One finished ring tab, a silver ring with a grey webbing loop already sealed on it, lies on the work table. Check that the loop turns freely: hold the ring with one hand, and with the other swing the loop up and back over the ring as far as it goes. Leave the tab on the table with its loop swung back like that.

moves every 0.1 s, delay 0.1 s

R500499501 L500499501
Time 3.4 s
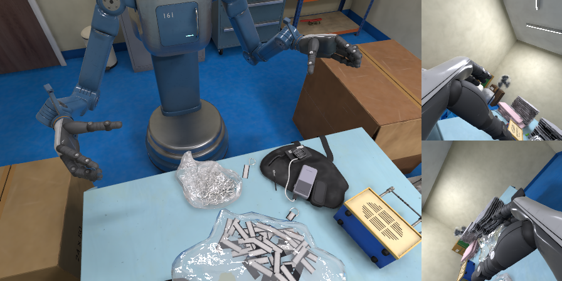C550 R421649368599499484484499401137t521485675i530648677m506649678r482650673l460647646e345713499 L611643457503513401406534501137t521515675i530352677m506351678r482350673l460353646e564720601

Li499500500m500502500
Li497500500m500527498r500515502l500503502
Li494500500m501563479r501559491l502531509
Li493500499m502576446r502583458l509576494
Lm503553440r503568425l510585454
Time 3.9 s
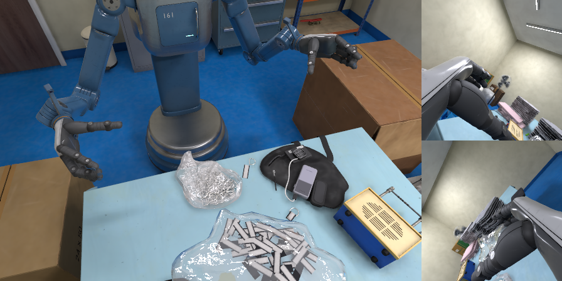C550 R421649368599499484484499401137t521485675i530648677m506649678r482650673l460647646e345713499 L611643457503513401406534501117t521516675i525352677m506402665r483395669l462376654e564720601

Lm502521459r502529436l506552436
Lm501504485r501505468l501513452
Lm500501492r501500493l500498483
Lm500500493r501500497l501500495
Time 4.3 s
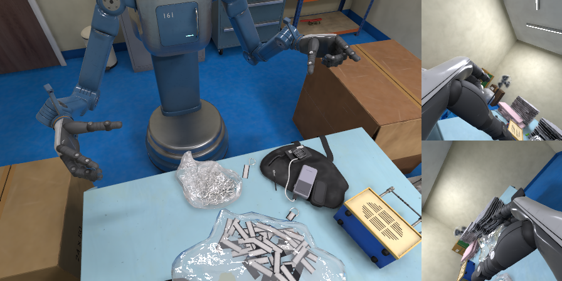C550 R421649368599499484484499401137t521485675i530648677m506649678r482650673l460647646e345713499 L611643457503513401406534501097t521516675i522357678m509438612r485443596l469446590e564720601

Rt510505502i500505498m500501500 Lm500500495l501500497
Rt552537501i502521490m500513498r500506498l500501499 Ll501500497
Rt581580481i505540476m500532493r498517494l496506496
Rt568614452i507547466m500548483r495541479l491514490 Ll500499498
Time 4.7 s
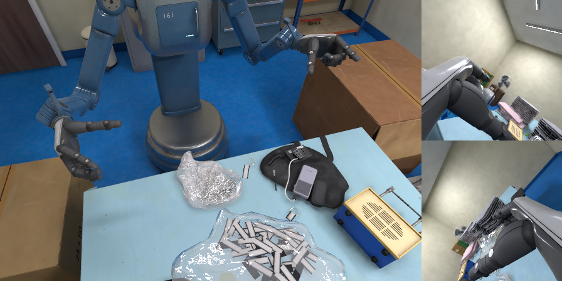C550 R421649368599499484484499401137t541495678i530654675m506653678r482651672l460647646e345713499 L611643457503513401406534501097t521516675i522357678m509438606r486443594l470446587e564720601

Rt511619434i506533473m501550472r494540477l485526478
Rt473584450m501526482r495532476l487523479
Rt474538476i501508492m500514487r498513488l492513486
Rt489508496i499503497m500502498
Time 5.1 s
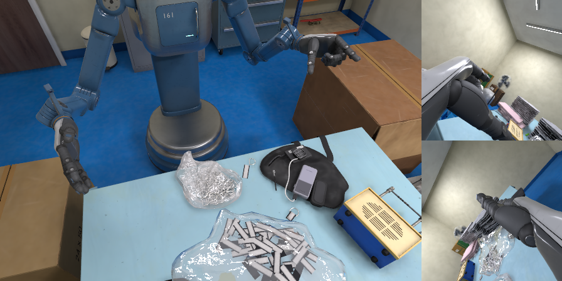C550 R421649368599499484484499401047t596635612i537695647m506711652r476698647l447667631e345713499 L611643457503513401406534501097t521516675i522357678m509438606r486443594l470445585e564720601

Rt498488510i490470522m499472518r501484513l499500500
Rt491469517i487420539m499395525r503428529l503469517
Rt476450515i490388527m502360475r508372498l515411510
Rt459440500i497411505m504394434r509383441l521394468
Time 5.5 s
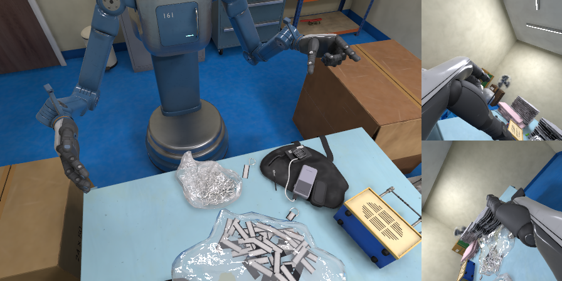C550 R421649368599499484484499401000t576623623i525640679m505636678r478650669l447647643e345713499 L611643457503513401406534501097t521516675i522357678m509438606r486443594l470445585e564720601

Rt461451490m504458438r506437430l516429440
Rt474470491i501483496r502486459l510478455
Ri501494498m500499493l504499481
Rt496497498i501494498r500500493l501500493 Li500499500
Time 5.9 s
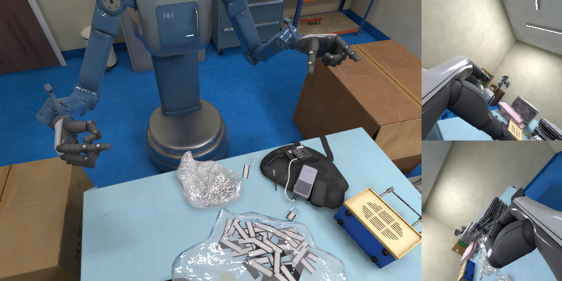C550 R421649368599499484484499401000t533565616i524570678m509562607r486556600l468554591e345713499 L611643457503513401406534501097t521516675i522357678m509438606r486443594l470445585e564720601

R504499500500499501500t497498498i500499500l500501495 L498500497501500500500t500497501i500502500
R509500499500498502500i500499500 L496500490504501499500t500493501i500506500
R516502498501497503500i500501501 L493501480507502499500t500490501i500509500
R523505497501495504500 L491503472510502498500t500490501i500509500
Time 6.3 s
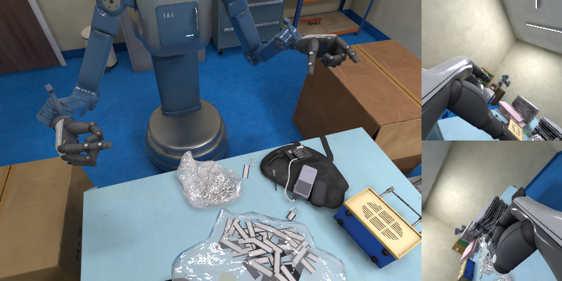C550 R424649367599501486486499401000t530563614i525567677m509562606r486557594l468555584e345712496 L610644454503516401406535503089t522510677i522362678m509438606r486443594l470445585e569719597

R530506495502494505500 L488505465512503498500t500490500i500509500e538486470
R535507494502493506500 L486506459514504497500t500490500i500510500e545480463
R539508494502492507500 L484508454516505497500t500489500i500510500e546477455
R542509494502491508500 L483510451518505497500t499490500i499510500e542475447
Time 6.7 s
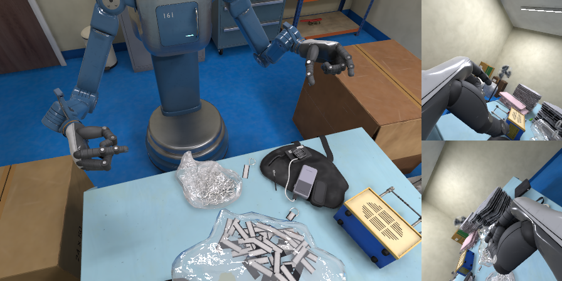C550 R437653365600508495495501400000t530563614i525567677m509562606r486557594l468555584e348709486 L604648438499533406408537514069t522497677i522375678m509438606r486443594l470445585e584712581

R543510495502491508500 L482511450519505497500t500489500i500510500e536474443
R542511495502491508500 L482513450518505497500t500490500i500511494e528475441
R542511495503492508500 L482515450518505497500t500491499i500511488
R543511496503492508500 L483516451518505497500t500491494i501509483
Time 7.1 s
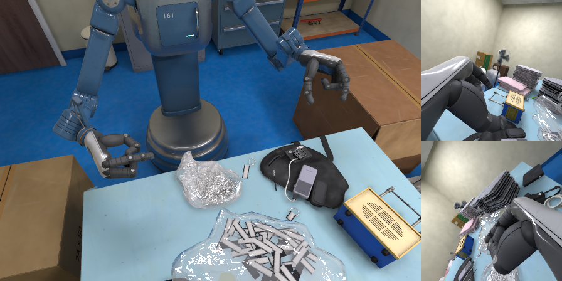C550 R455659363598519510509505401000t530563614i525567677m509562606r486557594l468555584e354704474 L596655417496557418411535529048t521484677i522390674m509438606r486443594l470445585e595703557

R543512496502491509500 L483517451518505497500t501490486i502508485
R542513496502491509500 L482520451518505497500t501492483i502509491
R542513496502492508500 L482522451518505497500t500497491i501504496e496480443
R543515497502492508500 L482523452518505497500t500497491i500503499e492479445
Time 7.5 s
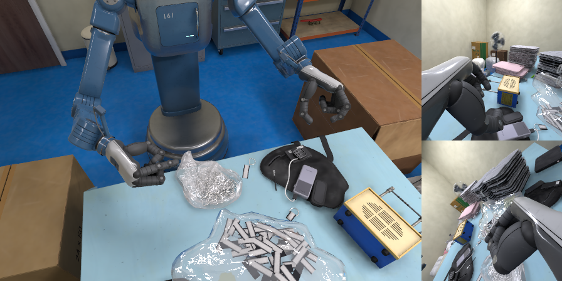C550 R473665361593529524522510403000t530563614i525567677m509562606r486557594l468555584e364698462 L589665396494577436415530543030t523471661i524402657m509438606r486443594l470445585e595695532

R543515498502492508500 L483525453517505497500t501496494i500502500e487480447
R543515498502492508500 L483527454517505497500t501496495
R543515498501492508500 L483530455517505498500t501496499
R542516498501491509500 L483531456517505498500i500501500
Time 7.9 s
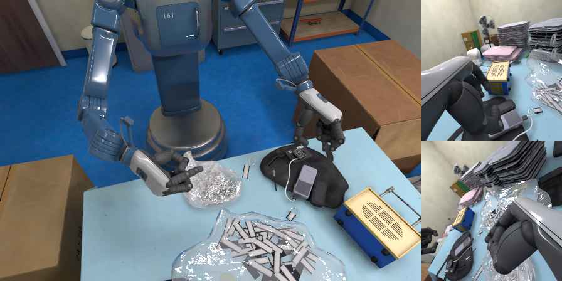C550 R491673360585538537533517407000t530563614i525567677m509562606r486557594l468555584e377691452 L582677378495591459420521556025t523467654i524404656m509438605r486443594l470445585e589686510

R540516499502492508500 L484532458516504497500t501495500
R539515499502493507500 L485531462515504497500t500497499i500503499m500500499l501500499
R535514500501493507500 L487529467513504497500t500499500i500501500m500499500l501500500
R530511500501494507500 L488526472511503497500t500499500i500502500m500499500
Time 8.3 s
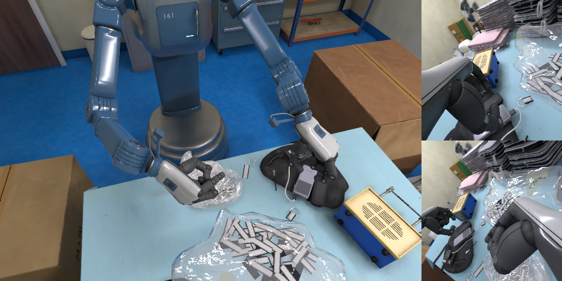C550 R507681359575544549542524413000t530563614i525567677m509562606r486557594l468555584e391683444 L576692362496598483424508565019t524462654i524406656m509438605r486443594l470445584e578677492

R525509501500496505500 L490523477508502498500i500499500m500500501
R521508501500497504500 L491520481507502498500
R516507501500497504500 L493516486505502498500
R512504501500498503500 L494511489503502499500
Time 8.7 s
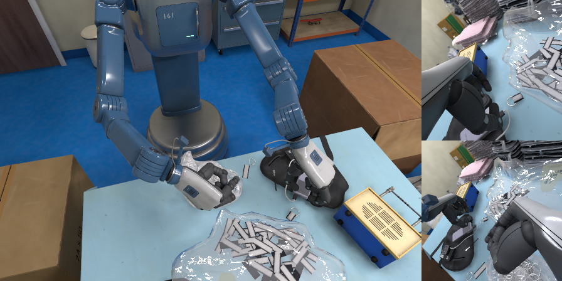C550 R517685359568548555547528416000t530563614i525567677m509562606r486557594l468555584e401678440 L573702353499600497427501568019t524462654i524405656m509438606r486443594l470445585e570671483

R507502501 L496507494502501499500
hold
R499499501500500500500
hold
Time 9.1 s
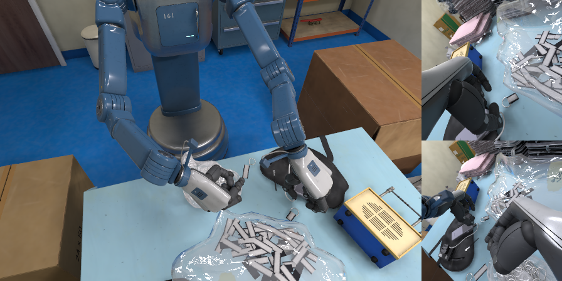C550 R520687359566550556547530417000t530563614i525567677m509562606r486557594l468555584e403677439 L572705351500600501428500569019t524461654i524405656m509438606r486443594l470445585e568670481

hold
hold
hold
R499497501 L498498501
hold
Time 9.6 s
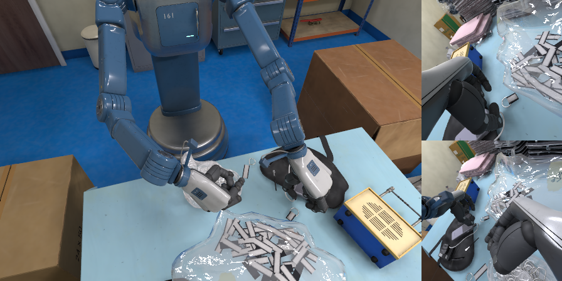C550 R520687359566550556548530417000t530563614i525567677m509562606r486557594l468555584e403677439 L572705351500600500428500569019t524461654i524405656m509438606r486443594l470445585e568670481

hold
R499499502
hold
L499501500
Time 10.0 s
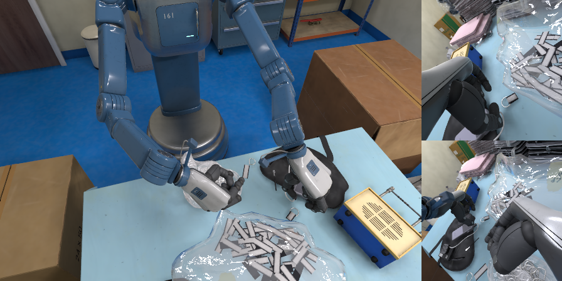C550 R520686359566550556548530417000t530563614i525567677m509562606r486557594l468555584e402677439 L571705351500600500428500569019t524461654i524405656m509438606r486443594l470445585e568670481

L497510498
L496520496e493501496
L496528496
L498528497
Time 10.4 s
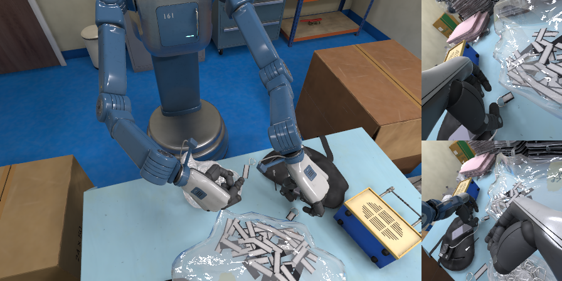C550 R520687359566550556548530417000t530563614i525567677m509562606r486557594l468555584e402677439 L570712349500600501428500569019t524461654i524405656m509438606r486443594l470445585e566672481

L498523499
L499515500
L499509501
L499506501
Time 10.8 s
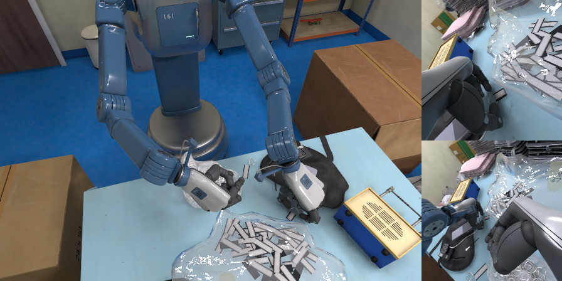C550 R520686359566550556548530417000t530563614i525567677m509562606r486557594l468555584e402677439 L570721348500600501428500569019t524461654i524405656m509438606r486443594l470445585e564674481

hold
L499500501
Li500500501
hold
Lt500498500i500501501
Lt500495500i500504500
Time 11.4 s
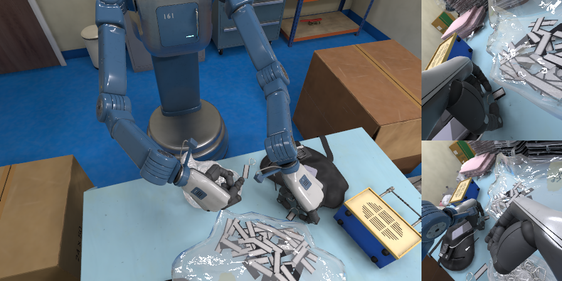C550 R520686359566550556548530417000t530563614i525567677m509562606r486557594l468555584e403677439 L570721348501600500428500569018t524461654i524405656m509438606r486443594l470445585e564675482

hold
Li500504500
Li500504501
Lt500499500i500504501
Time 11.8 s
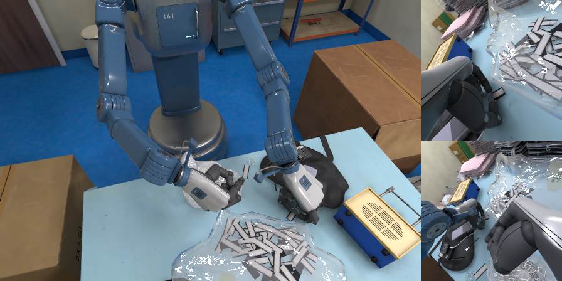C550 R520686359566550556548530417000t530563614i525567677m509562606r486557594l468555584e402677439 L570721348501600500428500569011t524456654i525410656m509438605r486443594l470445585e564675482

Lt500498501i500504501
Lt500497500i500499500
Lt500500499i500501499
Lt501498498i501504498m500500497r499499497l500499497
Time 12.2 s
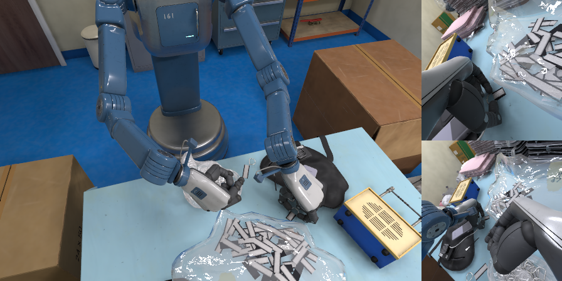C550 R520686359566550556548530417000t530563614i525567677m509562606r486557594l468555584e402677439 L570721348500600500428500569010t524456655i525411656m509438605r486443594l470445585e564675482

Lm500501495r500500496l500500496
L500496501t501496499i501505499r500500496l501500496
L499492501t500497499i500503500m500500495r500500496l501499496
L500486501t500496499m500500496r500500496l501499497
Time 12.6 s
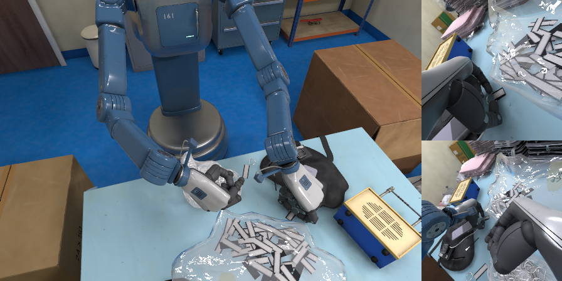C550 R520687359566550556548530417000t530563614i525567677m509562606r486557594l468555584e402677439 L570720348500600500428500569010t525457654i525412656m509439600r486443589l470444580e564674481

L499481502500501500500i500503499m500500496r500499497l500499497
L499474502500505500500i500504499m500499497r499498498
R501499501 L498468504500509500500
R507500501 L496459508500513501500e515489502
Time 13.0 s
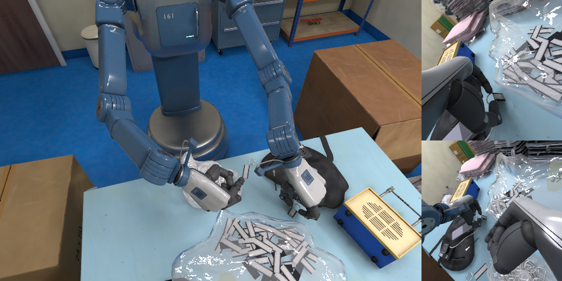C550 R520687359566550556548530417000t530563614i525567677m509562606r486557594l468555584e403677439 L569710349501600500433501574010t524456655i525412657m509438595r486441585l470443577e567672482

R514501502 L492455514500516501500e519490505
R523503503 L486456521500517500500e519494508
R529505503 L481462528501517500500
R535506503 L478472533501516501500
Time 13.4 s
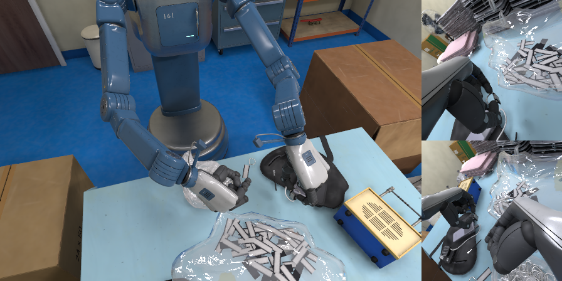C550 R529688359566549557548530418000t530563614i525567677m509562606r486557594l468555584e410675439 L564693357501600499452502588010t524456655i525412657m509438595r486441585l470443577e576671487

R537506503 L477480534501515501500t500495498i501505498m500499499r500499498l500499499
R535506503 L479489532502513501500t500494498m500499498r500499497l500499498
R530505503 L482494527502511501500i501506497m500499497r500499497l500499497
R522503502 L485498520502508502500m500499496r500499497
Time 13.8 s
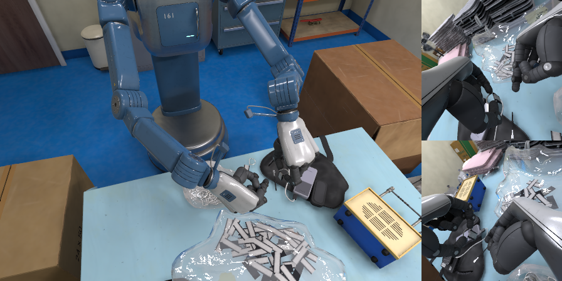C550 R543691360566549557548530418000t530563614i525567677m509562606r486557594l468555584e422671439 L556688370501600499469502595011t524456655i525412657m509437593r486440583l469442575e582675494

R514502502 L490499514501505501500
R506500501 L494499508501503501500m500500498r500499498l500499498
hold
hold
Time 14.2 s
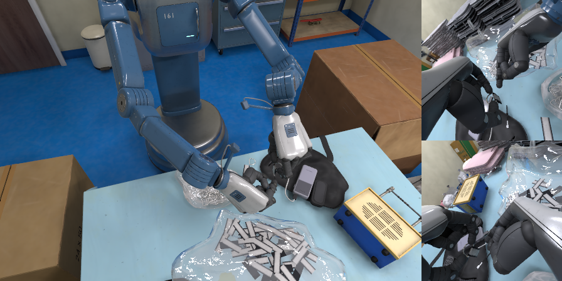C550 R548692360566550556548530417000t530563614i525567677m509562606r486557594l468555584e425670439 L553688374500600499474501597011t524456655i525412657m509436590r486439580l469441573e583677496

hold
hold
hold
hold
R498498501
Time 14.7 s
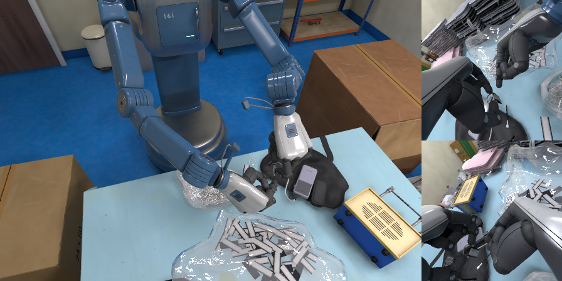C550 R548692360566550556548530417000t530563614i525567677m509562606r486557594l468555584e425670440 L553688374500600500474500597011t524456655i525412657m509436590r486439580l468441572e583677496

hold
hold
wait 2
R507499506
R514499512
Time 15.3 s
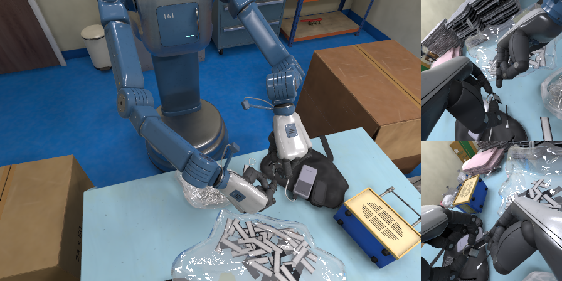C550 R547692360566550556548530417000t530563614i525567677m509562606r486557594l468555584e425670440 L553688373500600500474500597011t524456655i525412657m509436590r486439580l468441572e583677496

R515499518
R508499521
R500499521
R494498518
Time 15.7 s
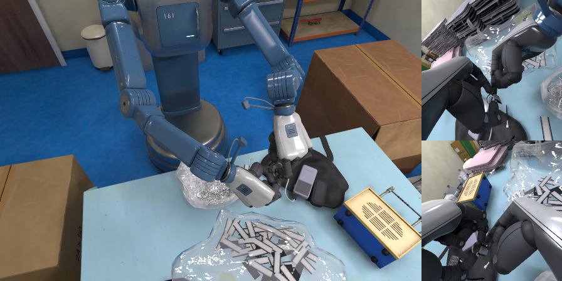C550 R553693367566550556547530417000t530563614i525567677m509562606r486557594l468555584e425675443 L553688373500600500474500597011t524456655i525412657m509436590r486439580l468441572e583677496

R488499511500499500500
R484499505
R481496499
R481492496
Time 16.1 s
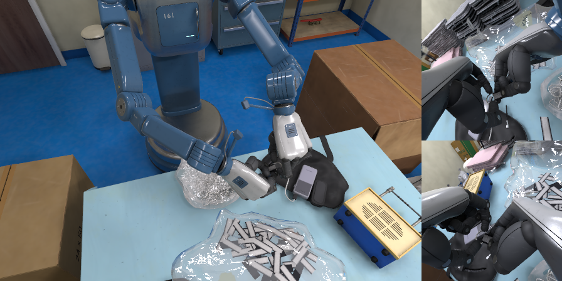C550 R548693371566551556547529417000t530563614i525567677m509562606r486557594l468555584e419679444 L553688373500600500474500597011t524456655i525412657m509436590r486439580l468441572e583677496

R485485496
R489482498
R495479500e498489492
R500480502
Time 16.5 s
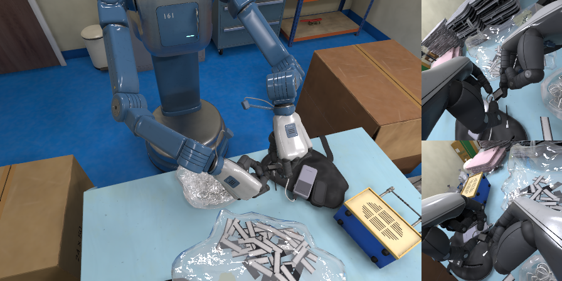C550 R543688369566550556548529417000t530563614i525567677m509562606r486557594l468555584e416679442 L553688373500600500474500597011t524456655i525412657m509436590r486439580l468441572e583677496

R506483503
R510486504
R511490505
R510495505
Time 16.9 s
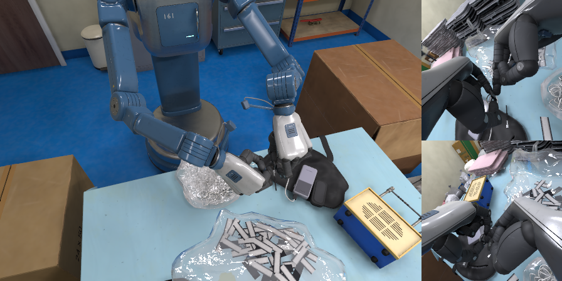C550 R546681370566550556548530417000t530563614i525567677m509562606r486557594l468555584e417675440 L553688373500600500474500597011t524456655i525412657m509436590r486439580l468441572e583677496

R507499503
R505499502
R502499502
hold
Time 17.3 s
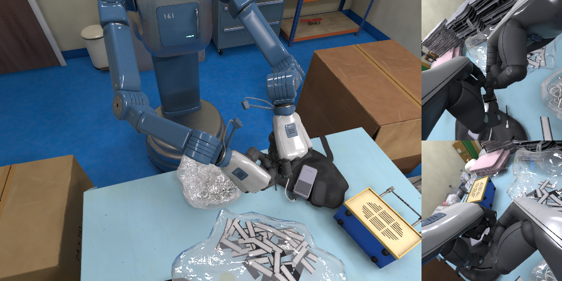C550 R549681371566550556548530417000t530563614i525567677m509562606r486557594l468555584e420674440 L553688373500600500474500597011t524456655i525412657m509436590r486439580l468441572e583677496

hold
hold
R492496498
R483494495 L500499500500499500500
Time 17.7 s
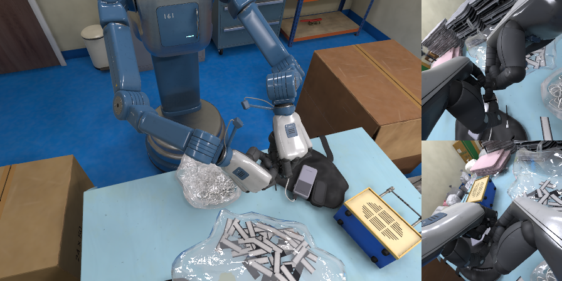C550 R549680371566550556548530417000t530563614i525567677m509562606r486557594l468555584e420674440 L553688373500600500474500597011t524456655i525412657m509436590r486439580l468441572e583677496

R472492493 L502504495500497500500
R465490492500501499500 L505510488500493501500
R458487493499504496500 L510518481499489502500
R452486495498508492500e454520507 L514524476498485502500
